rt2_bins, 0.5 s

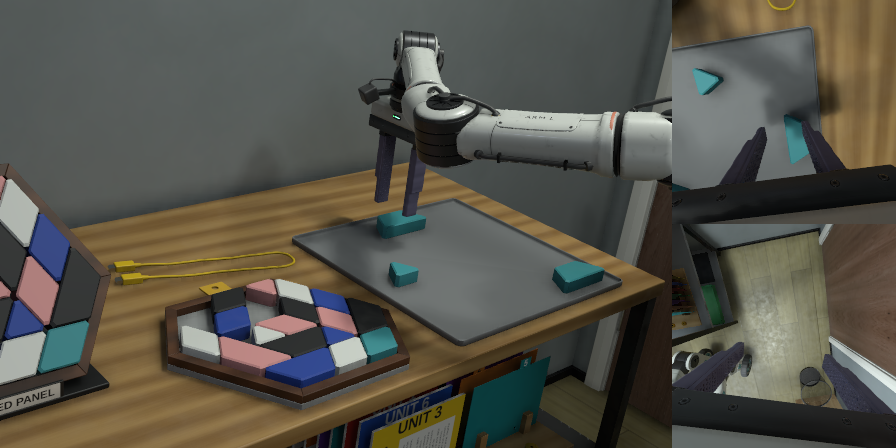R 484 -473 226, 0 0 -100, 0 -100 0, 128. L 559 356 73, -1 0 -100, 95 32 -1, 58. Base. Camera -821 1101 692, 83 -39 -39, -37 -92 11

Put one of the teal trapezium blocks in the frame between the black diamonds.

0 128 128 128 128 128 128 0 153 106 114 128 128 128 140 128 128 128
